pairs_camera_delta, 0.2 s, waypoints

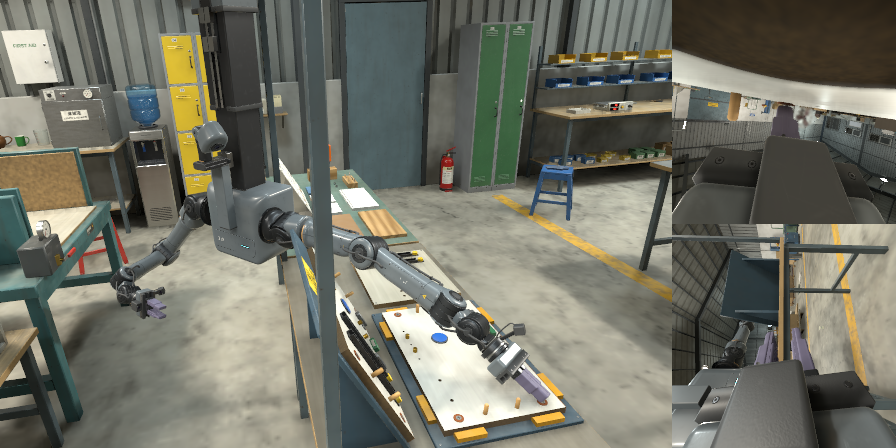R -617 309 1566, 80 20 -56, -9 97 22, 24. L 480 398 1037, 65 65 -40, 69 -29 66, 0. Base. Camera 821, -4 -93 -37

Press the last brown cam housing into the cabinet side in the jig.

R: position x=+0 y=+0 z=+0 | L: position x=-1 y=+18 z=+14 rotation rx=+1.5 ry=-0.5 rz=+1.2 | base forward=+0 left=+0 turn_left=+0.0
